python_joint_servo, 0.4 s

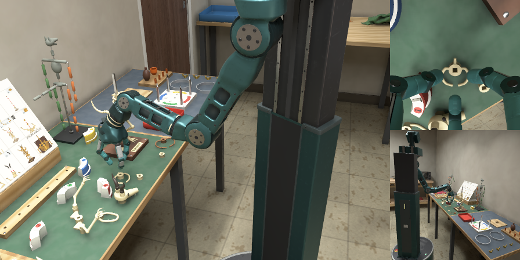R joints 67 21 88 17 -71 155, 294 -429 850, 0 0 -100, -74 67 0, 37, tips 0 -26 152, 23 13 152, -23 13 152. Torso joints 704. Base. Camera 760 601 1592, -54 -68 -50, -77 64 -4
arm.servo_j([1.170, 0.361, 1.527, 0.288, -1.246, 2.707])
arm.gripper.move(0.037)
arm.move_thumb(0.000, -0.026, 0.152)
arm.move_index(0.023, 0.013, 0.152)
arm.move_middle(-0.023, 0.013, 0.152)
torso.move(0.704)
base.move(0.000, 0.000, 0.000)

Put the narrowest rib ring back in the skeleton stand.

arm.servo_j([1.171, 0.346, 1.406, 0.312, -1.118, 2.653])
arm.move_thumb(0.000, -0.027, 0.152)
arm.move_index(0.024, 0.013, 0.152)
